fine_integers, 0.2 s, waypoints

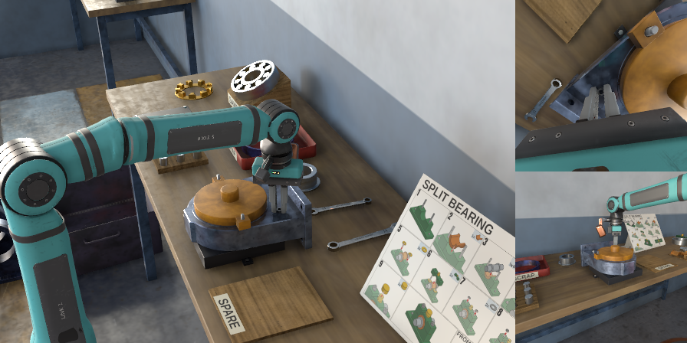R 597 -16 108, 0 0 -100, -71 71 0, 12. Camera -221 -1222 1054, 46 73 -50, 83 -56 -5
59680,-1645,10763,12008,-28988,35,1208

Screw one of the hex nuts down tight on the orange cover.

59710,-1723,11694,13911,-28206,-21,0
